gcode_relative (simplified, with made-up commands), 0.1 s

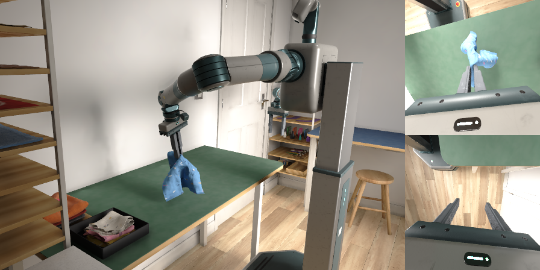R 368 -442 930, 0 1 -100, 99 -13 0, 79. L 408 481 986, 0 -24 -97, -1 97 -24, 9. Base. Camera -464 1469 1396, 58 -78 -24, -80 -61 2

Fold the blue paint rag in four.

T2 G91 G1 X0.0 Y0.0 Z0.0 A0.0 B0.0 C0.0 S4.6
